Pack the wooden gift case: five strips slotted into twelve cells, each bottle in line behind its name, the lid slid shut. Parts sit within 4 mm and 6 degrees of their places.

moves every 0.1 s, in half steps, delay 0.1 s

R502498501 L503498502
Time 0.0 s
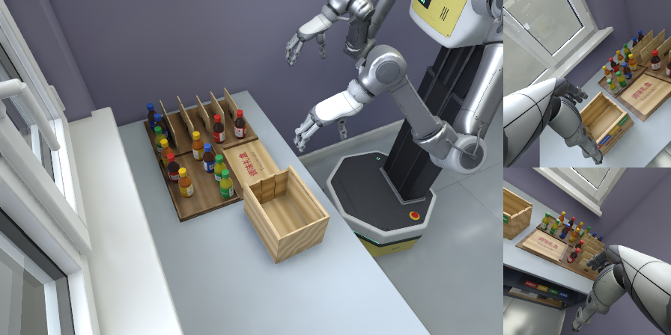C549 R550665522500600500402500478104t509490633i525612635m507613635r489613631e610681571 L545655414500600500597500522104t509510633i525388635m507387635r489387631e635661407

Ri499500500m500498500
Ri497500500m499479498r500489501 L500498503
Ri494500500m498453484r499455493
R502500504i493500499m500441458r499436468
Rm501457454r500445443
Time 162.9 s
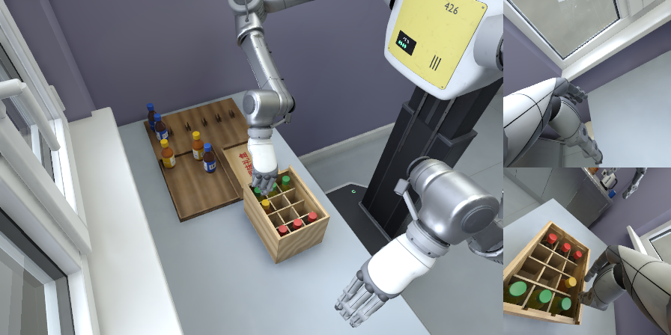C549 R506690404484599497525501403013t515530634i516570635m507548569r488545562e498610512 L553655314500600500581500558104t509510633i525388635m507387635r489387631e639661341

R429506588502484492500r501499505
R427510588502486492500m500500502r501499505
R427508586504486494500m500500502r500499503
R431506586504484492500m500500502
R433508588504482492500m500500502
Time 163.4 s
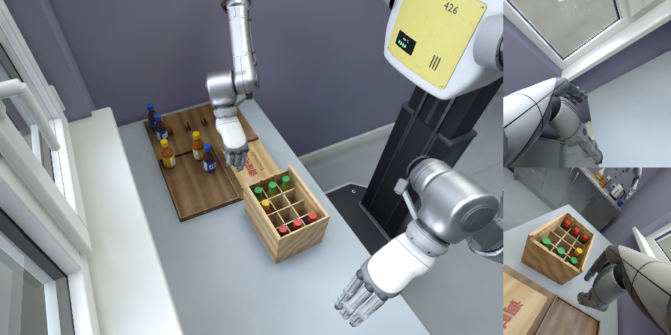C549 R487691426491600497539501408014t515529634i516572635m507547575r490544571e495591520 L553655314500600500581500558104t509510633i525388635m507387635r489387631e639661341

R431510590502484492500m500500502
R433510586504484492500m500500502e509540521
R435510580504486492500m499500502e506532504
R448508565502488494500m499500502e502526494
R465506546502492496500m500500502
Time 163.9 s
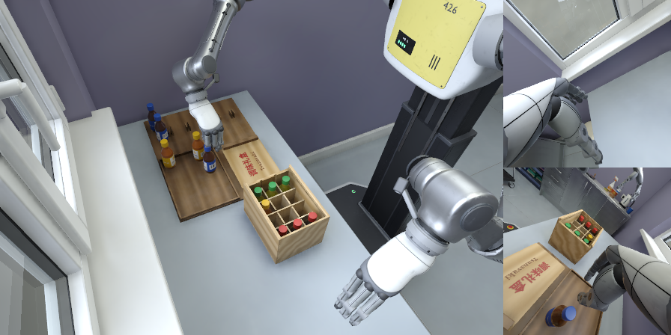C549 R469694448498600499552500415014t515529634i516572635m507547578r489543571e498601531 L553655314500600500581500558104t509510633i525388635m507387635r489387631e639661341

R480504527502494498500m500501502
R491500512
R500500504502500500500
hold
hold
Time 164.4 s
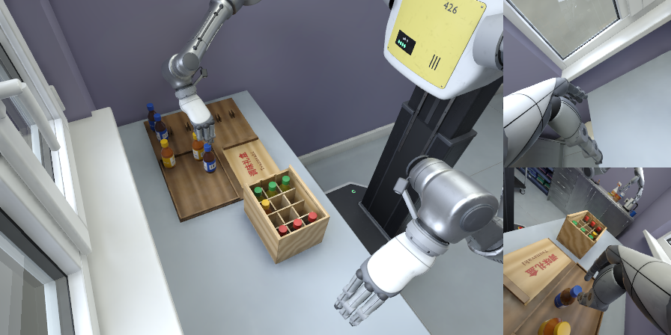C549 R463695455500600500556499417015t515529634i516572635m507547580r489543571e499604530 L553655314500600500581500558104t509510633i525388635m507387635r489387631e640661341

hold
R502512502t500498500i500502500
R502526502
R502538500
R502540500
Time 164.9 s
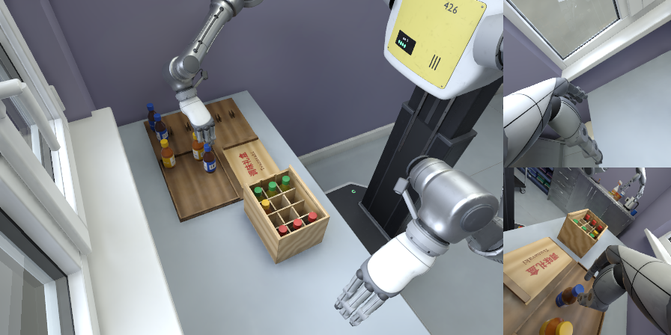C549 R463698455500600500556500417017t515528634i517574635m507547580r489543571e499606529 L553655314500600500581500558104t509510633i525388635m507387635r489387631e640661341

R502534502
R504526502
R502512502
R502502500
hold
